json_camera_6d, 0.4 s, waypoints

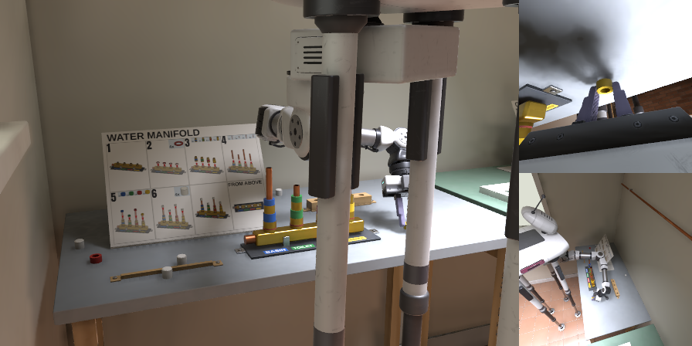R 388 126 1304, 2 94 -33, 100 -3 0, 24. Base. Camera 1292, -2 -97 -24
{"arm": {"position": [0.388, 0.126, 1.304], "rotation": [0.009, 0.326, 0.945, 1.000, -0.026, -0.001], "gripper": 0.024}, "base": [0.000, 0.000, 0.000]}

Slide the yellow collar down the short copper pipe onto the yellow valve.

{"arm": {"position": [0.299, 0.001, 1.275], "rotation": [-0.070, 0.330, 0.941, 0.995, -0.042, 0.089], "gripper": 0.000}, "base": [0.000, 0.000, 0.000]}
